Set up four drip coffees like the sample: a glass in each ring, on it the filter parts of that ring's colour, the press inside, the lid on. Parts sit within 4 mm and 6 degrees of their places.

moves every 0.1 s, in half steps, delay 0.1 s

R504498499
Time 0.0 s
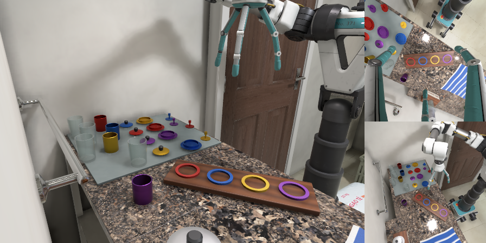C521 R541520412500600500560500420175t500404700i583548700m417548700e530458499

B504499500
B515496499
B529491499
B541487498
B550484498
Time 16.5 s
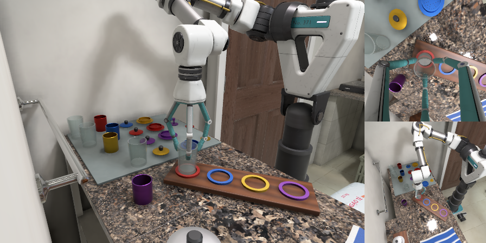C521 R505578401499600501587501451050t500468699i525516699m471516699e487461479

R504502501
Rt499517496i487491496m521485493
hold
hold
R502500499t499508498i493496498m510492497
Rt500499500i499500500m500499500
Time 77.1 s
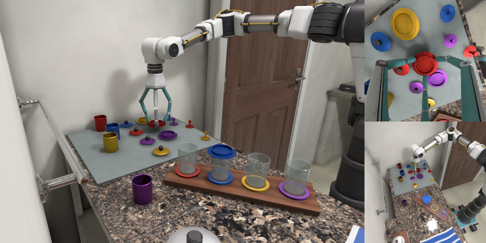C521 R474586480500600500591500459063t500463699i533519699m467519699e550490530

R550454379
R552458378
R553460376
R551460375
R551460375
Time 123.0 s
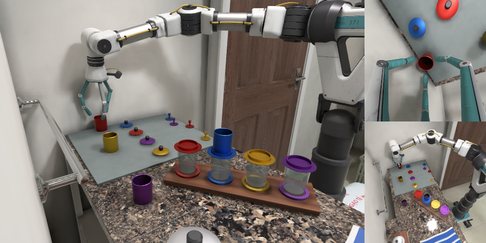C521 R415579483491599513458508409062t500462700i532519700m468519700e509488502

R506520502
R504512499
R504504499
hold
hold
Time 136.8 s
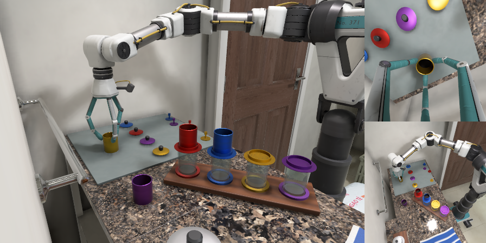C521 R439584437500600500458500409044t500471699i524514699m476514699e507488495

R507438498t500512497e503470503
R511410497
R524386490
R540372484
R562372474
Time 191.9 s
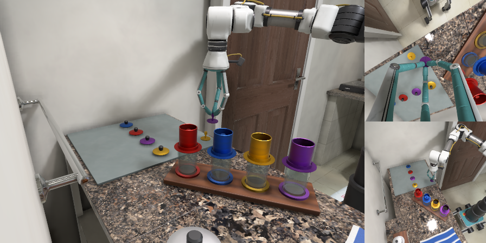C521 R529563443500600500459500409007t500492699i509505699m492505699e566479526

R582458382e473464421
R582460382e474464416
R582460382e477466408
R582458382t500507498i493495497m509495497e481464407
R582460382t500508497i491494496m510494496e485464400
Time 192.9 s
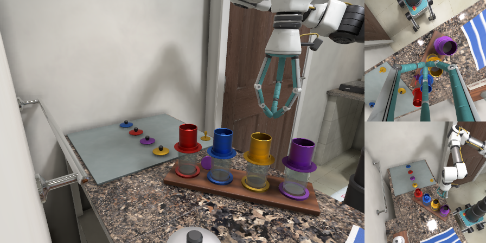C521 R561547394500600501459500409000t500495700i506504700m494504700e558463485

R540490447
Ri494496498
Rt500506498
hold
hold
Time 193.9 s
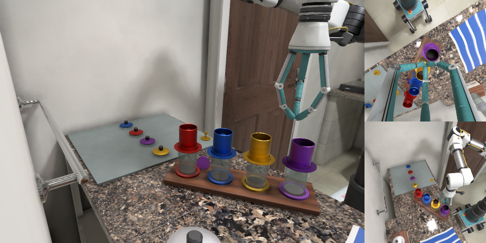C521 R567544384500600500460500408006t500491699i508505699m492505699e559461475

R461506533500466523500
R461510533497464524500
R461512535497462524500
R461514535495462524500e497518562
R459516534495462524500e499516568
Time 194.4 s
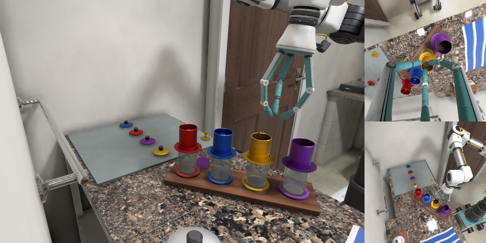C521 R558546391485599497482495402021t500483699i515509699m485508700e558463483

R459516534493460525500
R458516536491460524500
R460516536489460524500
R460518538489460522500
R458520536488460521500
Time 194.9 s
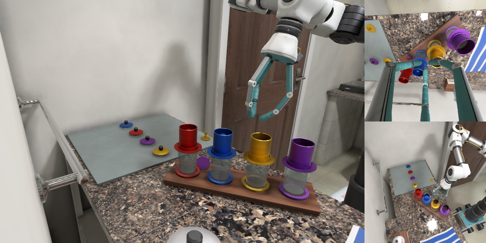C521 R547549397471595486511489401022t500483699i515509699m485508700e558468498

R458520536488460521500
R458522538486460521500
R458526538486458521500
R456528537484458520500
R456532537482458520500
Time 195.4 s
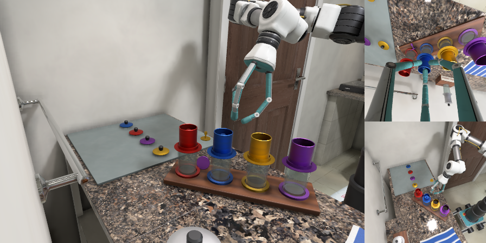C521 R538554404464588468541484410022t500483699i515509699m485508700e562478518

R456536537482458518500
R455542539482458518500
R453552539481460515500
R454560537482464513500
R460570532487474511500
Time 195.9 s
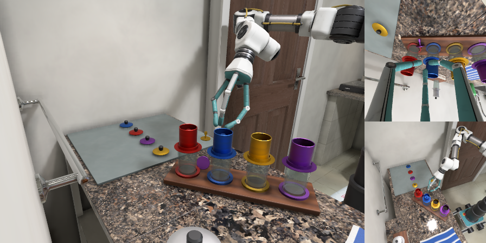C521 R528561410467578447568480429022t500483699i515509699m485508700e571489537

R468576526492484506500
R480572517
R491556508
R499534502
hold
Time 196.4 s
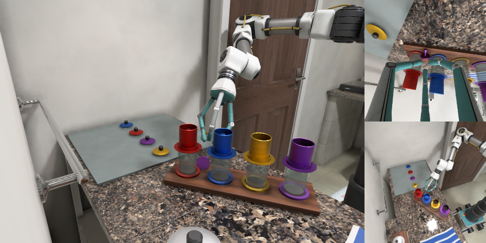C521 R521576415471573438577479439022t500483699i515509699m485508700e574494540

hold
hold
R502506492500506500500
R500512485501508502500
R496522478501508502500
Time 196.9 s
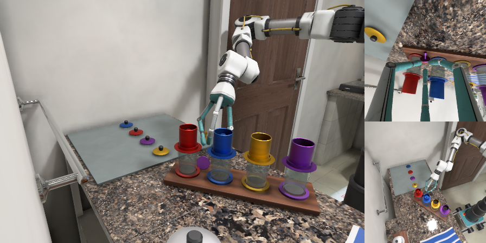C521 R521578415470573439576479438022t500483699i515509699m485508700e574495540

R493526473
R491528473500502500500
R491526474
R492524477
R493520479
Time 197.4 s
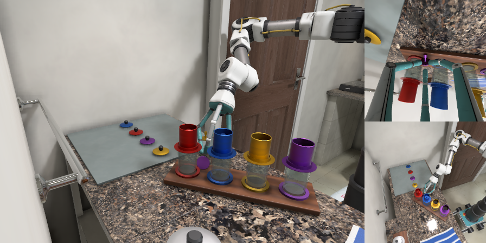C521 R519584410468573440574480436022t500483699i515509699m485508700e570497534

R496516484
R499510489
hold
R502500499
hold
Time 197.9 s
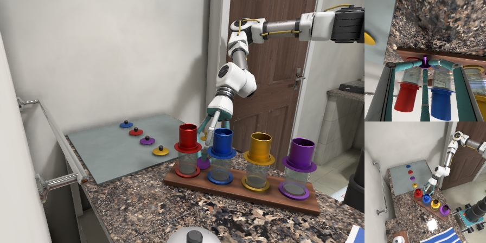C521 R518587407468573440574480436022t500483699i515509699m485508700e568499530

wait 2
Rt500502500i498499500m503499500
Rt500505500i496497500m504497500
Rm504497500
Rt500505500i496497500m504497500
Rt500505500i496498500m505498500
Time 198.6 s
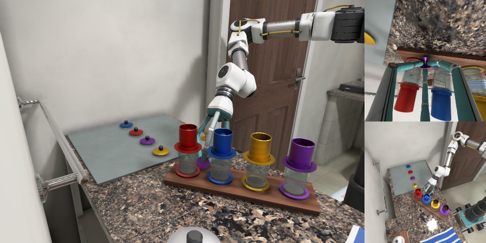C521 R518587407468573440574480436012t500487699i511506699m489506700e568499530

Rt500505500i496498500m505498500
Rt500505500i495498500m501500500
Rt500499500i495498500
Rt500499500i495497500
Rt500504499i496498498m507496498
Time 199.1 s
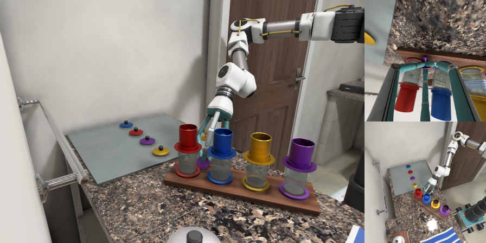C521 R518587407468573440574480436005t500492700i506503700m491506700e568499531

R502498499t500509497i491495495m512493495
Rt500511496i488494494m515492494
Rt500509497
Rm514492494
hold
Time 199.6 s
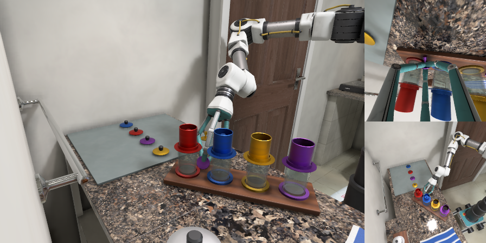C521 R518587407468573440574480436000t500495699i505503699m492505700e568499530

Ri488493494m515491493
Rt500508497i487493494
hold
hold
R507488506
R509478511
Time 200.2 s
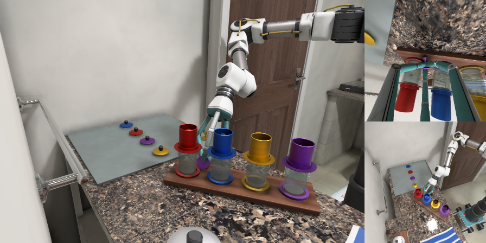C521 R518587407468573440574480436000t500495699i505502699m492504700e568499530

R516466523
R520458533
R516458544505500497500
R508462550510500495500
R497470555517498492500
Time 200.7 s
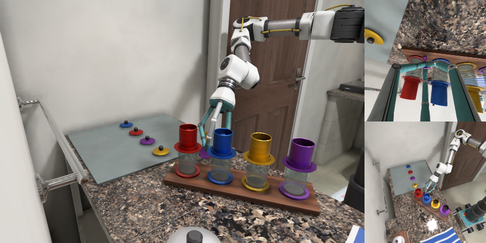C521 R520581413468574441574480436000t500495699i505502699m493504699e571496536

R490478557522498490500
R485482560526498489500
R483484560529498487500
R483486551531496488500
R482490541533494487500e481470472
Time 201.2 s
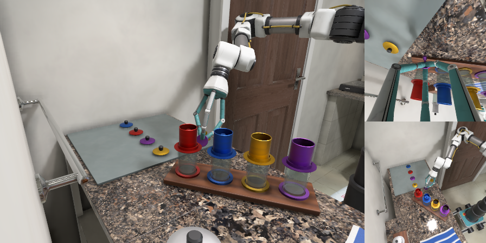C521 R517578427474585453573485434000t500495699i505502699m493504699e574492540

R482494534535494487500e472466459
R481496530536494490500e470466454
R478496531536494490500e469470449
R479496529536494492500e469474447
R479496529536492492500
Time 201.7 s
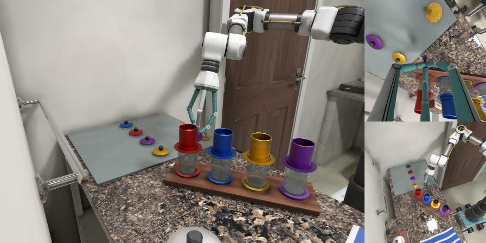C521 R513578435484595474576495435000t500495699i505502699m493504699e569485533

R481496530538490492500
R481496530537490494500
R481498530537490494500
R481498530537490494500
R479498529537488496500
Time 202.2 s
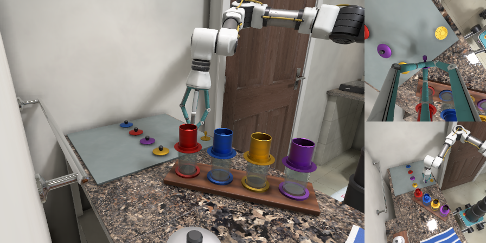C521 R509578443490599498580507440000t500495699i505502699m493504699e563481521

R482498528538486497500
R482500528538486498500e479510444
R484502527538486498500
R485506525538486498500
R485510523538484498500
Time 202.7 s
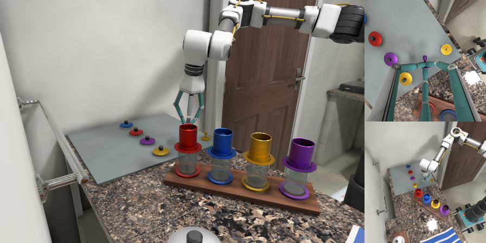C521 R505579451492597524585519452000t500495699i505502699m493504699e559480509

R486512519537482500500
R488512519537482500500e486522442
R491514518537482500500e488528447
R490514520537480502500e489534451
R489516518535480502500e491530452
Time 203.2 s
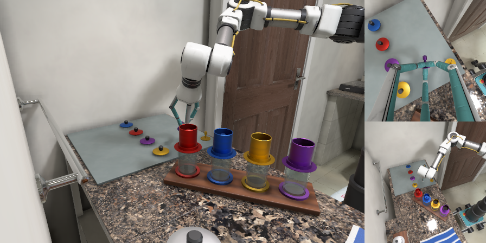C521 R501581457488587547591529469000t500495699i505502699m493504699e555482497

R491516518535480502500e492524448
R490514520535480502500
R493512517530482503500
R494508513525484501500
R498504508
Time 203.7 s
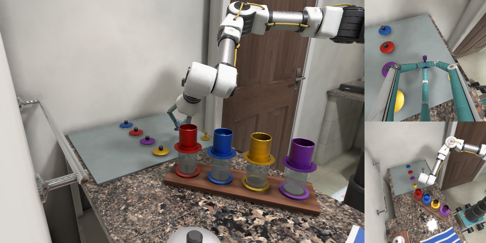C521 R498584462480574564593535490000t500495699i505502699m493504699e554487487

hold
Rt500509496i487493494m515492493
hold
hold
R502496501
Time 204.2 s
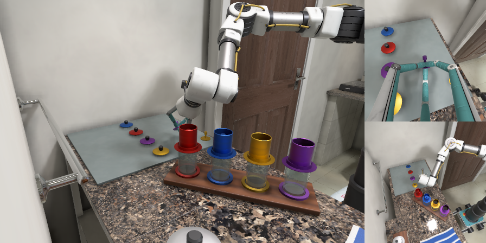C521 R497584463478571567594535494000t500495698i505502699m493504699e554488485

R502502501
R502512501
R504522499
R504524499
R504522499e500528500
R502516501e500534506
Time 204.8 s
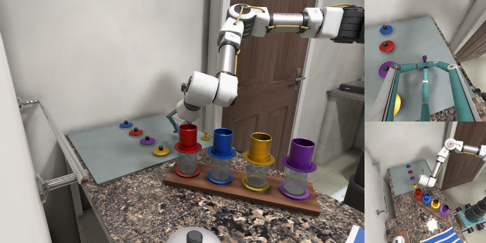C521 R497588463478571567594535494000t500495698i505502699m493504699e554490484

R504510501
R502504501
hold
hold
Rt500507498i490495496m511494496
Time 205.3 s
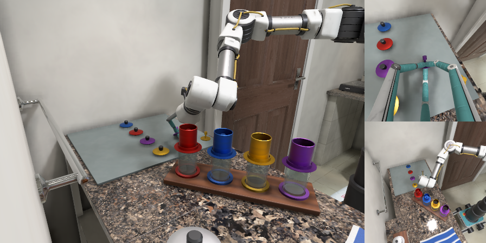C521 R497590463478571567594535494000t500495698i505502699m493504699e554494485

Rt500502500i497498499m504498499
Rt500499500i501500500m499500500
Ri501501500m499501500
Rt500498499i501501499m499501499
Rt500498500i502501500m499501500
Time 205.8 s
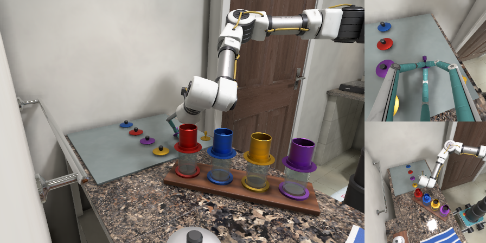C521 R497590463478571567594535494004t500493699i507503699m491506700e554494485

Rt500494500i506503500m496502499
Rt500493501i507504501m495503500
Rt500494501i505504500m496502500
hold
R504496499t500498500i501501500
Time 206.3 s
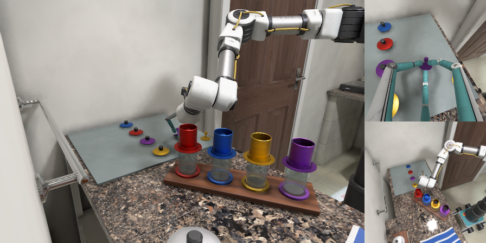C521 R497590463478571567594535494019t500485699i514507699m486509699e554494485

R507496492
R512494481t500499500
R518492466
R521490456
R521484456496502499500
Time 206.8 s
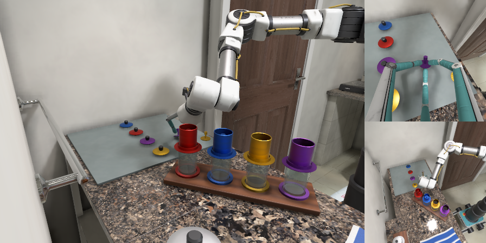C521 R499590460478571567593535494020t500484699i514508699m486509699e553494483

R517478463490506499500
R511468478482512499500
R507460492474516497500
R501458502470520496500
R500460506468520495500
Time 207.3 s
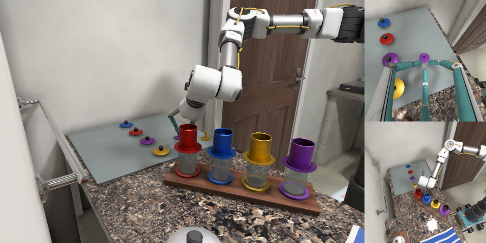C521 R501585453483578560593533485020t500484699i514508699m486509699e553491483

R496468513466520494500
R494478521466518494500
R492486527466518496500e511488570
R492488529466518496500e514492573
R492488527466516496500
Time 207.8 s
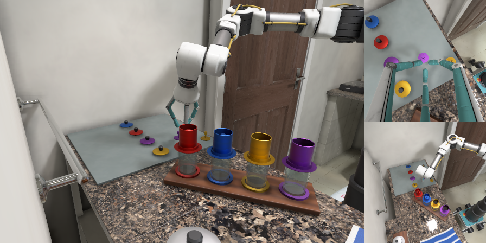C521 R500581456493591542591523465020t500484699i514508699m486509699e555488497

R494492529466516496500
R494494529466514496500
R492496529465514498500
R492498529465514498500
R494500527465512498500
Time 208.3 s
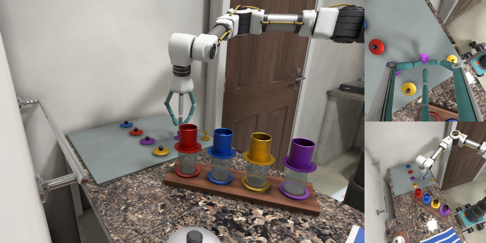C521 R498581460498598518587511451020t500484699i514508699m486509699e559488513

R495502524470510497500
R497502518477506500500
R499500510485504500500
hold
hold
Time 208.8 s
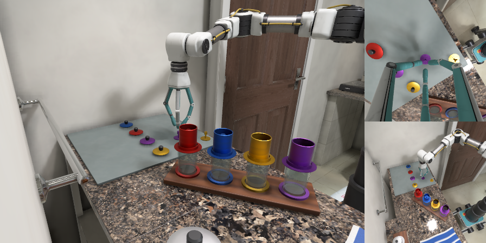C521 R497582463500600501584501445020t500484699i514508699m486509699e564489524

hold
R504508501t500498500i501501500m499500500
R506520502
R506528502t500499500i501501500
R504528501
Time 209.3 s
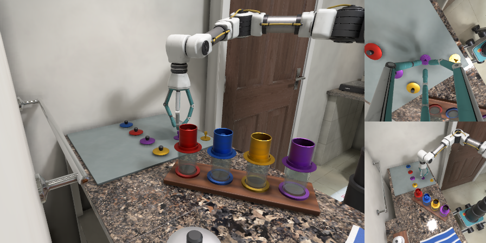C521 R497584463500600500584500445023t500482699i515509699m485509699e564490525

R502522499
R502514499500500500500
R502506499
hold
hold
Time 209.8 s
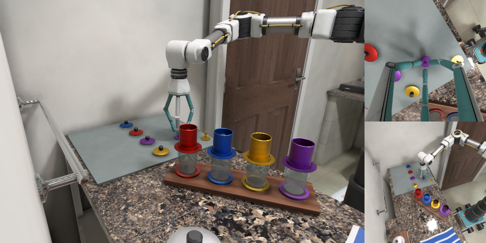C521 R497588463500600500584500445023t500482699i515509699m485509699e564492524

hold
Rt500502500i498499500m502499500
Rt500505500i496497500m504498500
hold
Rt500505500i496498500m504498500
Rt500505500i496498500m504498500
Rt500505500i496498500m504498500
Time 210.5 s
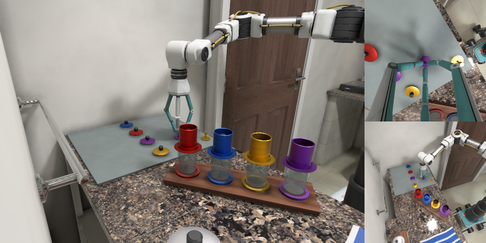C521 R497588463500600500584500445013t500487699i511506699m489506699e564492524

Rt500499500i500499500m504497500
Rt500504499i495497498m505497498
Rt500508497i489494496m509494496
Rt500509497m508495496
R504496501i490494496m508495496
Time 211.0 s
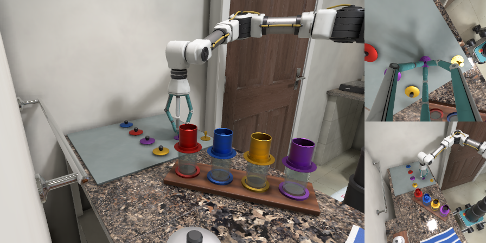C521 R497588463500600500584500445008t500490700i510505700m492505700e564492524

R504486499m509495496
R507472498
R517450484
R532432468e502478501
R554424443e501470498
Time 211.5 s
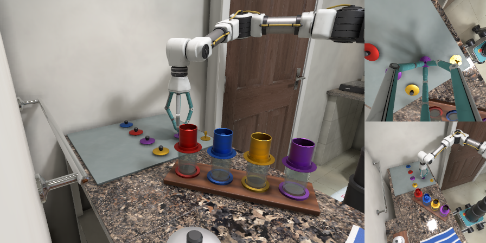C521 R498585463500600500584500445008t500490699i509506700m492505699e564491524

R570424422
R584432410501500498500
R588438403
R591444401
R591446399
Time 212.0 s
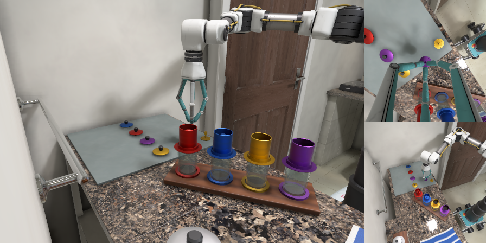C521 R511571448500600500583500445008t500490699i509506700m492505699e563485523

R593446400e484474456
R593448400e484472454
R594450398e483472445
R592450398e482474439
R593450400e484470433
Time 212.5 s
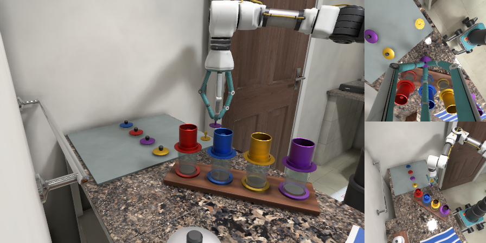C521 R529560427500600500584500445008t500490699i509506700m492505699e560480513

R593450400e486468427
R593450400e489466424
R593450400e490468418
R593452400e494468413
R594452398e498466408
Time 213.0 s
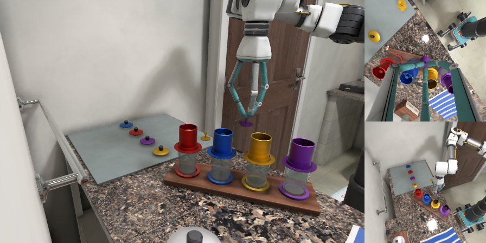C521 R548551406500600500583500445008t500490699i509506700m492505699e557473497

R594458398e501470402
R594466398e505472402
R585482408
R575500422
R551514446
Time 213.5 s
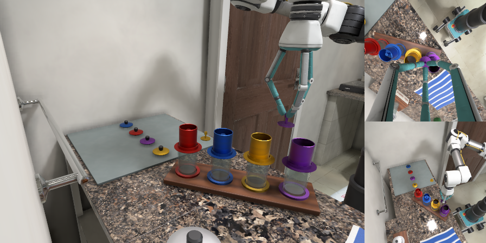C521 R566543385500600501584500445008t500490699i509506700m492505699e557466476

R532522470
R514520487
R507518496
R504510499
hold
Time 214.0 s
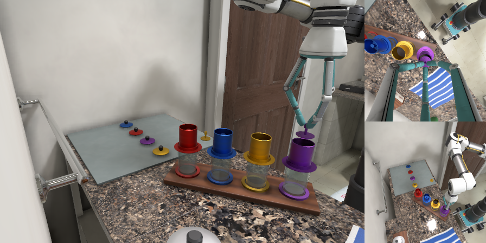C521 R572547378500600500584500445008t500490699i509506700m492505699e557468468

hold
hold
R504512501499500502500
R504524501
R504536501
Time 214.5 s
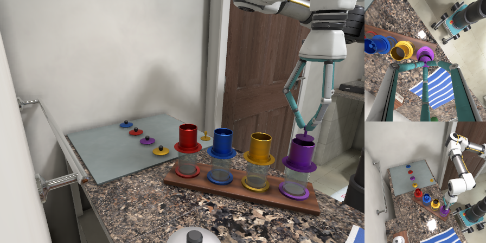C521 R573549378500600500584500445008t500490699i509506700m492505699e557468468

R502538501i490493496m508495497
R502534501e497512503
R504526499e498510501
R504518499
R504512499
